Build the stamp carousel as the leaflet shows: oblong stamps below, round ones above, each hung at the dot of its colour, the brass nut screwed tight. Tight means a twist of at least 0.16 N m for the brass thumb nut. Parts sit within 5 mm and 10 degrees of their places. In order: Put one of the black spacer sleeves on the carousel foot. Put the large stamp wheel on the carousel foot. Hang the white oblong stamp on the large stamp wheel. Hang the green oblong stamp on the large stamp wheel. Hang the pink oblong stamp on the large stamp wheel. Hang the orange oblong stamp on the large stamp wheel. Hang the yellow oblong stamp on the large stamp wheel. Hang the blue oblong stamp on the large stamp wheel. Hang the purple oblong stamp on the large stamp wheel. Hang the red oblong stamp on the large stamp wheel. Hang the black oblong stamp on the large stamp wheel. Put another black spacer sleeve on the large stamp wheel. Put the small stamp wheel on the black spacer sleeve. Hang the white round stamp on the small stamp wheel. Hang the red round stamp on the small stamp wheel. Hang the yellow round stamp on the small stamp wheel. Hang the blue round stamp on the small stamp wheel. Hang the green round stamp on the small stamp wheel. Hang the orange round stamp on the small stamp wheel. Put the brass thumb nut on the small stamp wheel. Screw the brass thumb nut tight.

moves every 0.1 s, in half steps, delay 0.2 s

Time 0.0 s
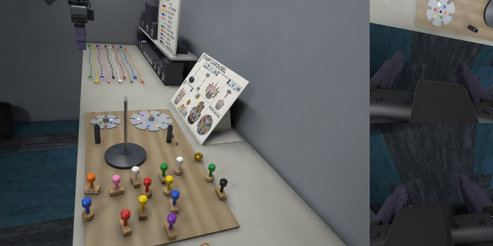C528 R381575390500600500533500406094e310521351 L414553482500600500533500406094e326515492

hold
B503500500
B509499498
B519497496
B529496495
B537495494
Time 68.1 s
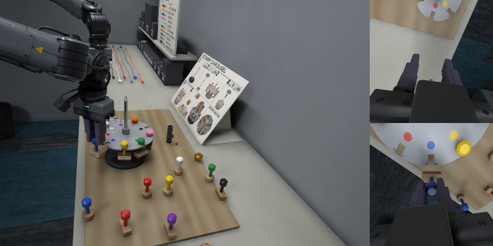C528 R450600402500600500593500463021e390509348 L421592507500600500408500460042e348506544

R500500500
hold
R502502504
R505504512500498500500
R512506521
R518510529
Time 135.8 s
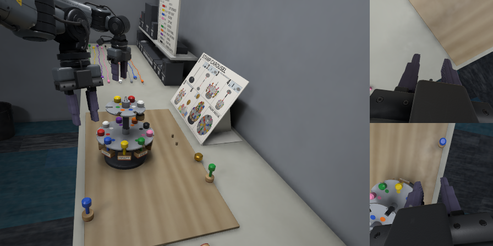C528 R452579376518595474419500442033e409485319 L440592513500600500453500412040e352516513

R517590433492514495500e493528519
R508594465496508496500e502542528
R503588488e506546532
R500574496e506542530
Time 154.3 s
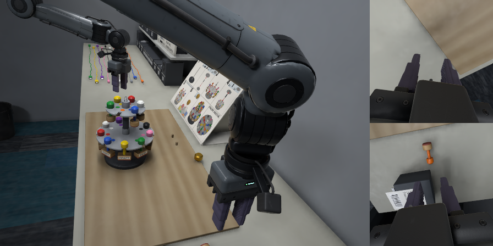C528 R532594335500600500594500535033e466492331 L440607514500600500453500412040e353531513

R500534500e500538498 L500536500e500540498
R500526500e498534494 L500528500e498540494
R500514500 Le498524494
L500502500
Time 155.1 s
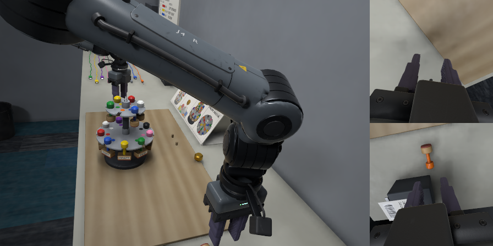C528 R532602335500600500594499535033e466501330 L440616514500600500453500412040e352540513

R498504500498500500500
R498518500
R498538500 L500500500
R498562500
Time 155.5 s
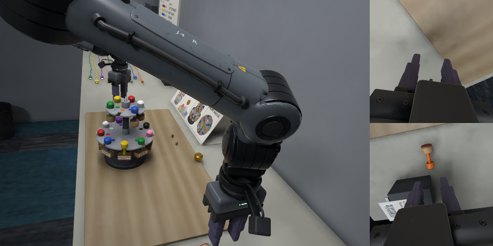C528 R532604335500600500594500535033e466502331 L440616514500600500453500412040e352540513

R500574500
R500562502
R502538500
R502516498
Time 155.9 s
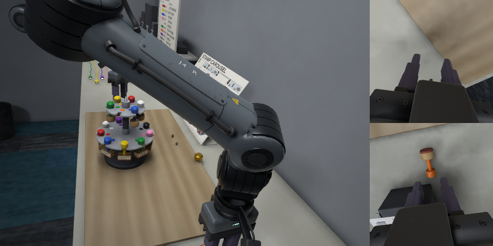C528 R531618335500600500594500535033e470509338 L440616514500600500453500412040e352540513

hold
hold
hold
R498516502
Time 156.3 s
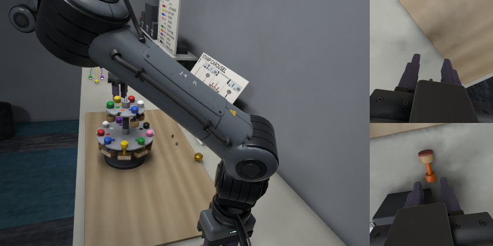C528 R532620335500600500594500535033e470510340 L440616514500600500453500412040e352540513

R496534504
R498548506
R500552502500500500467
R500536500
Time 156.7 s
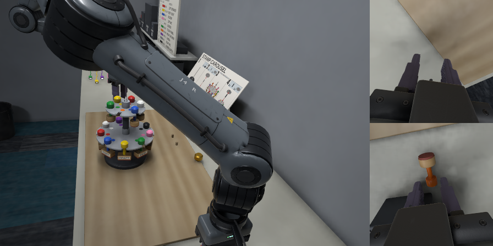C528 R531627335500600500594500535033e472513345 L440616514500600500453500412040e352540513

R500514500
hold
R500502498
hold
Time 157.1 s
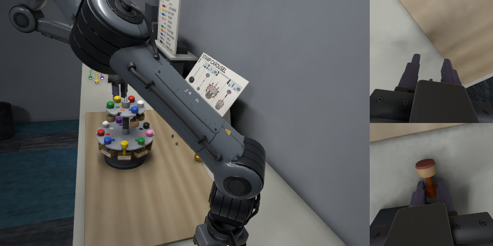C528 R531631335500600500594500535021e475516351 L440616514500600500453500412040e352540513

hold
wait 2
R500486502
R500470504
R497460512
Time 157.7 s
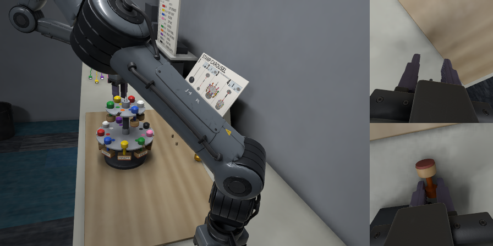C528 R531631335500600500594500535021e474515350 L440616514500600500453500412040e352540513

R494460532500498500500
R491476567
R488494591500498500500
R487500599500496500500
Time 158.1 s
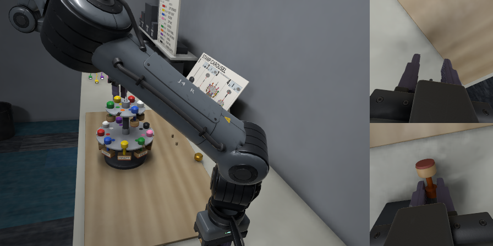C528 R530623343500600499594500535021e468512340 L440616513500600500453500412040e352540513

R488502587
R492508557
R496516528
R499514510
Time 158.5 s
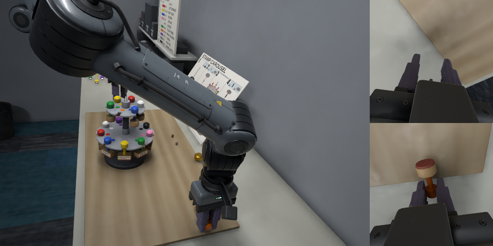C528 R528624361501600499593500537021e468515342 L440616514500600500453500412040e352540513

R500506502
hold
R500502498
hold
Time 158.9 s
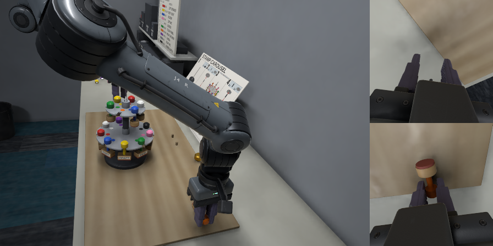C528 R527625363500600499593500537021e468516343 L440616514500600500453500412040e352540513

hold
R500502502
R500506502
R500510500
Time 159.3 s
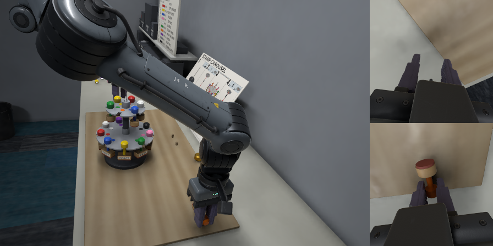C528 R527626363500600499593500537021e468516343 L440616514500600500453500412040e352540513

R500512500502500500515
R500508500
R500504500
R500502500
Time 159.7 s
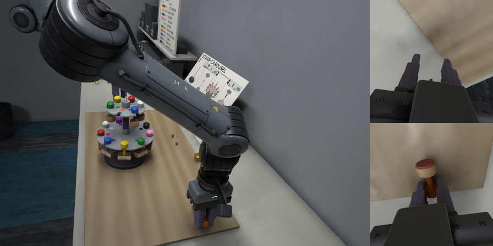C528 R527628363500600500593500537021e468517345 L440616514500600500453500412040e352540513

hold
hold
hold
hold
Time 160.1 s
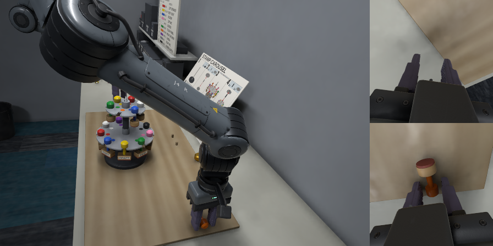C528 R527628363501600500593500537036e468517345 L440616514500600500453500412040e352540513

hold
R500484500
R500460500
R502424498502500502500
R502402496508498505497
R503426492523498510500
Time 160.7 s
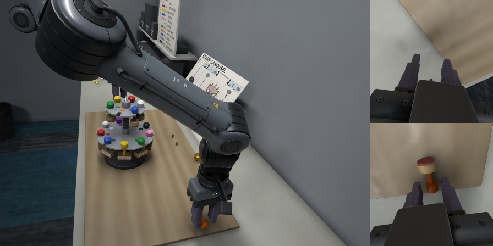C528 R527622363500600500593500537036e467513340 L440616514500600500453500412040e352540513

R505466490537498517500
R505496492537498517500
R504514494531500514500
R502524496525500510500e554498560
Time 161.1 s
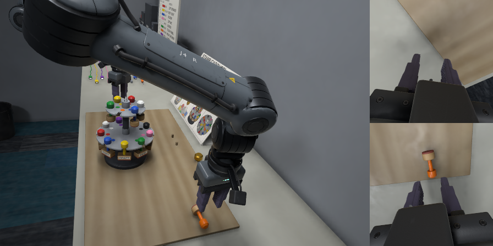C528 R528609361491598520592500538033e471509340 L440616514500600500453500412040e352540513

R502532498514500505500e555500566
R504536496506500502500e547504573
R500526498e528504550
R502508498
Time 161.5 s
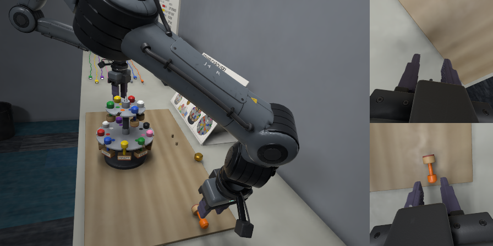C528 R529616360485592535592500539033e482510354 L440616514500600500453500412040e352540513

hold
R500502498498500500500
hold
hold
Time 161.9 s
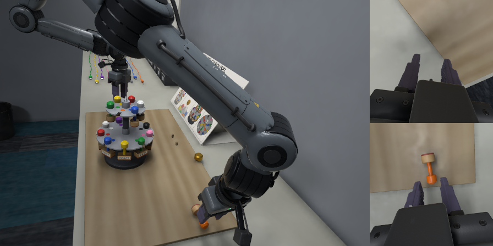C528 R529617360485593535592500539033e483510357 L440616514500600500453500412040e352540513

R496514504
R493530511
R491546519
R493548519500500500467
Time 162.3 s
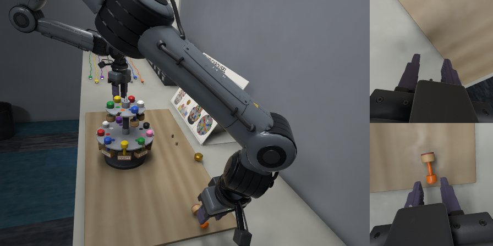C528 R528619360485593534592501539033e484512360 L440616513500600500453500412040e352540513

R497532512
R498514504
hold
hold
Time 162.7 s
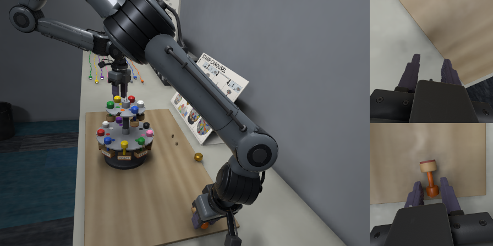C528 R527628364485593534592501539023e484515366 L440616514500600500453500412040e352540513

hold
hold
hold
R498488500e494488468
R498474502e483476429
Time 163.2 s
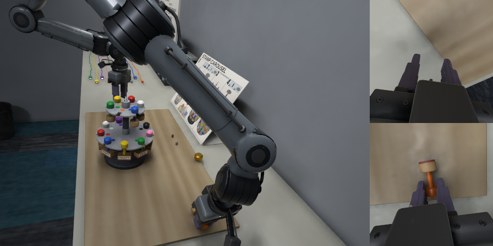C528 R527628364485593534592501539021e484515366 L440616514500600500453500412040e352540513

R500460500496500498500e467474404
R502452502490498495500e459476407
R505454508481496491500e459480427
R508476522465494484500e464490450
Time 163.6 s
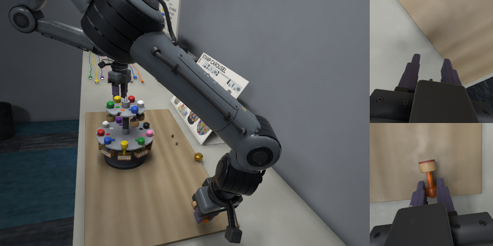C528 R527620364487594530592500539021e477510348 L440616513500600500453500412040e352540513

R510494531448494476500
R511500541436492468500
R513500545425490463500
R517496549421488459500
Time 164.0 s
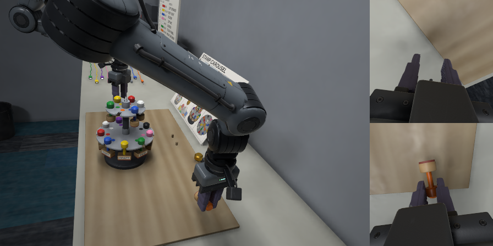C528 R529617370503600493590500544021e473509342 L440616514500600500453500412040e352540513

R518492551419488456500
R516488553421490455500
R514484553427490457500
R511486543443490466500
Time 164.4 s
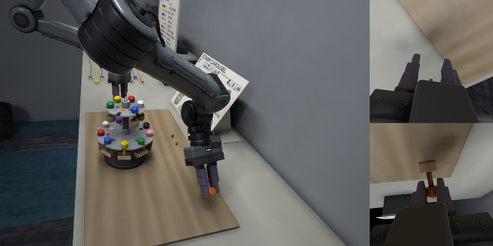C528 R533615380534574442586500550021e478520363 L440616514500600500453500412040e352540513

R506494528460492477500
R503504512479496487500
R500512506492498495500
R500510502498500498500
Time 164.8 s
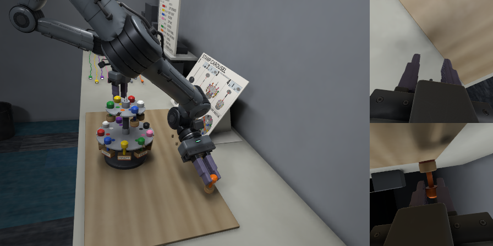C528 R534614387549544425584500555021e478527383 L440616514500600500453500412040e352540513

R500504500
hold
hold
R500504500
R500508500502500502500
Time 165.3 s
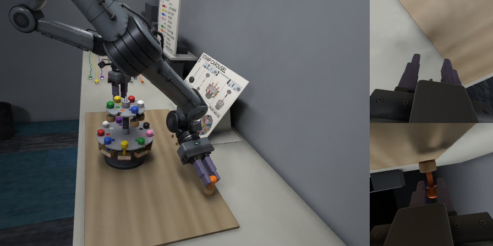C528 R534615387549544425584500555021e478527385 L440616514500600500453500412040e352540513

R500510500
R500512500
R500510500
R500504502500500500516
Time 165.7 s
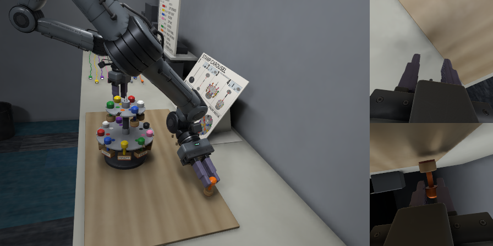C528 R534617387549545425584500555021e478527386 L440616514500600500453500412040e352540513

hold
hold
R500500498
hold
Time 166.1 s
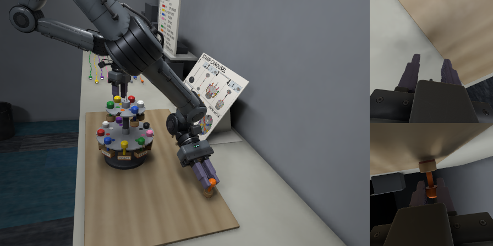C528 R534618387549545425584500555029e478527387 L440616514500600500453500412040e352540513

hold
hold
hold
R500492502508500505500
